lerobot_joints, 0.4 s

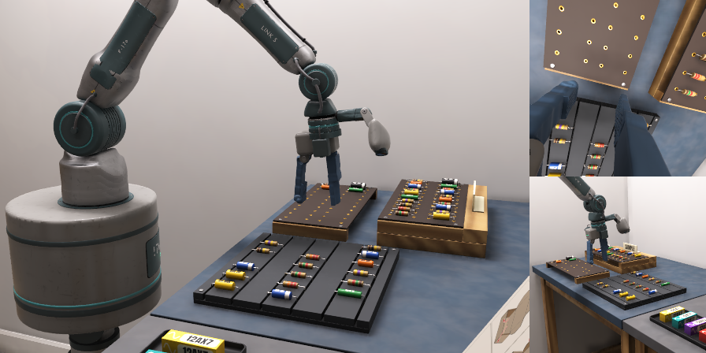R joints 15 28 106 -1 38 98, 570 -148 76, 12 -4 -99, 91 -39 13, 61. Torso joints 161. Camera 392 -1283 394, 3 97 -23, 100 -3 -1
{"j1.pos": 15.1, "j2.pos": 28.3, "j3.pos": 105.7, "j4.pos": -0.8, "j5.pos": 38.3, "j6.pos": 98.4, "grip.pos": 67, "t1.pos": 161.0}

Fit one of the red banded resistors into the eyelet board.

{"j1.pos": 25.5, "j2.pos": 30.9, "j3.pos": 102.8, "j4.pos": 0.8, "j5.pos": 38.5, "j6.pos": 86.9, "grip.pos": 67, "t1.pos": 161.0}
